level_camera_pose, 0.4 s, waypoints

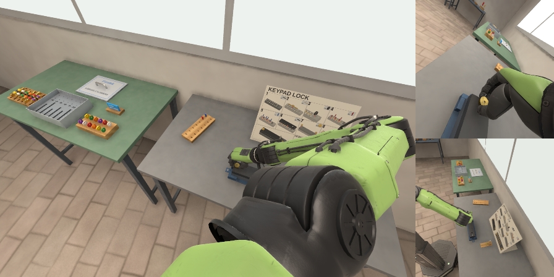R 135 710 405, 1 99 11, -86 -4 51, 16, tips 15 31 124, 24 61 125, 7 63 125, -10 40 63. Base. Head -46 52. Camera 786, 0 78 62, 100 0 0
R534677351501599511414496551016t500500500i500500500m500500500r500500500 B500500500 E500500

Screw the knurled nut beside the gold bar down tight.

R534678352499600501455499589002t501508497i499496499m499495498r500501495
